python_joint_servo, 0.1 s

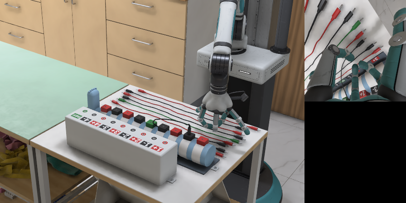R joints -24 29 103 0 47 32, 549 216 68, 0 0 -100, 99 -15 0, 18, tips 0 -17 132, 112 -37 129, 10 14 133, -10 13 133, -113 -37 129. Torso joints 608. Base. Camera 1972 957 1006, -72 -52 -46, -59 81 1
arm.servo_j([-0.414, 0.511, 1.797, -0.001, 0.829, 0.561])
arm.gripper.move(0.018)
arm.move_thumb(0.000, -0.017, 0.132)
arm.move_index(0.112, -0.037, 0.129)
arm.move_middle(0.010, 0.014, 0.133)
arm.move_ring(-0.010, 0.013, 0.133)
arm.move_little(-0.113, -0.037, 0.129)
torso.move(0.608)
base.move(0.000, 0.000, 0.000)

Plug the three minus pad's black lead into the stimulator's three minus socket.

arm.servo_j([-0.402, 0.556, 1.816, 0.010, 0.763, 0.524])
arm.move_thumb(0.000, -0.017, 0.133)
